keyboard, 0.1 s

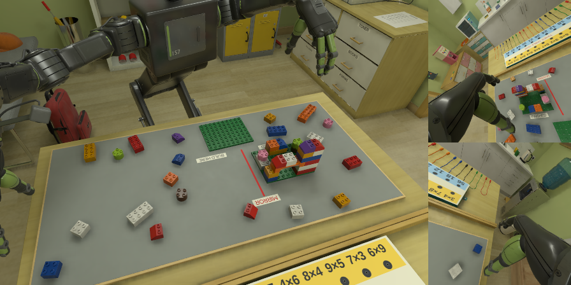R -354 446 243, 0 100 1, 4 1 -100, 96, tips 15 -12 123, 23 106 124, 6 106 125, -10 40 66, -21 39 60. L 230 335 620, 0 100 0, -54 0 84, 96, tips 15 12 123, 23 -106 124, 6 -106 125, -10 -40 66, -21 -39 60. Base. Camera 673, 1 71 70, 100 -1 0

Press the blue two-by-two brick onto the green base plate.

R> f8 x12 thumb 0 9 0 index 0 -11 0 middle 0 -8 0
